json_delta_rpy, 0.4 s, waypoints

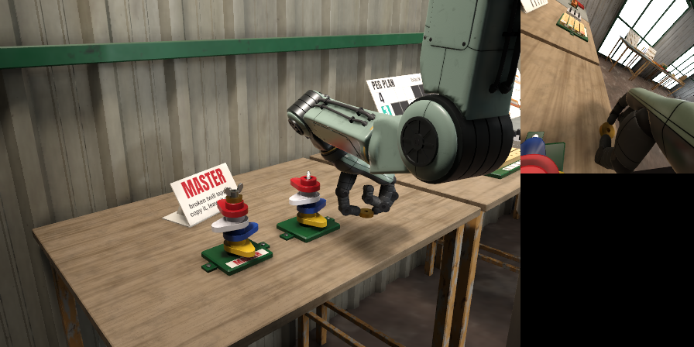R 414 -150 55, 0 -1 -100, -37 -93 1, 13, tips 23 35 128, 24 79 130, 8 54 76, -13 50 68. Base. Camera -238 414 427, 86 -42 -31, -44 -90 -3

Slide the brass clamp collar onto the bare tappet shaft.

{"arm": {"position": {"x": 48.6, "y": 50.4, "z": 77.5}, "rotation": {"roll": -0.1, "pitch": 0.1, "yaw": 26.3}, "grip": 0.00, "thumb": {"thumb_x": 0.0, "thumb_y": 8.6, "thumb_z": -3.4}, "index": {"index_x": 1.5, "index_y": -9.8, "index_z": -4.1}, "middle": {"middle_x": 0.0, "middle_y": -0.3, "middle_z": 0.5}, "ring": {"ring_x": 0.0, "ring_y": 1.6, "ring_z": -0.4}}, "base": {"forward": 0.5, "left": 0.0, "turn_left": 0.0}}
